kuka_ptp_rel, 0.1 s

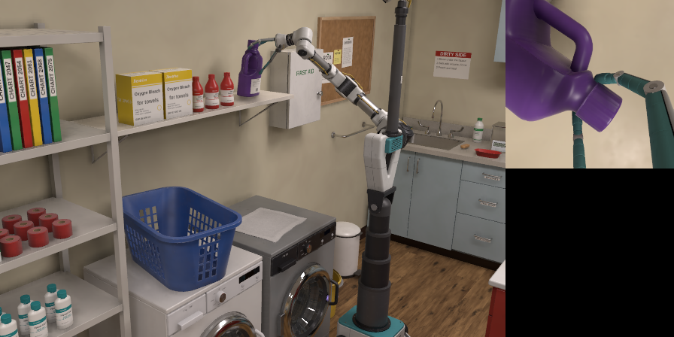R joints 121 6 -65 67 51 -73 48, 750 93 1761, 94 27 -21, 21 5 98, 119, tips 0 -137 178, 29 -3 198, -31 -6 197. Torso joints 466. Base. Camera -1053 2261 1971, 61 -74 -29, -77 -64 1

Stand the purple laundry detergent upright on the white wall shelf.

PTP_REL {A1 -0.57, A2 0.47, A3 -0.02, A4 1.22, A5 -0.42, A6 -0.22, A7 0.57}
GRIP(104.1)
